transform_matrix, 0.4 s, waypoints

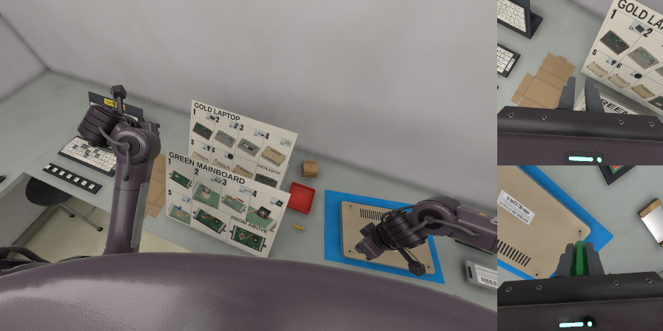R 281 -337 121, 0 0 -100, -63 77 0, 17. L 494 330 330, 56 6 -83, 10 -99 0, 14. Base. Camera 122 5 812, 52 5 -85, 9 -100 0
right matrix: -0.774 -0.633 0.001 0.281 -0.633 0.774 0.002 -0.337 -0.002 0.001 -1.000 0.121; gripper: 0.017
left matrix: 0.822 0.100 0.561 0.494 0.081 -0.995 0.059 0.330 0.564 -0.003 -0.826 0.330; gripper: 0.014
base: 0.000 0.000 0.000

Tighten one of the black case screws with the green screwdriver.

right matrix: -0.967 0.255 -0.002 0.280 0.255 0.967 0.001 -0.336 0.003 0.001 -1.000 0.119; gripper: 0.000
left matrix: 0.822 0.100 0.561 0.494 0.081 -0.995 0.059 0.330 0.564 -0.004 -0.826 0.330
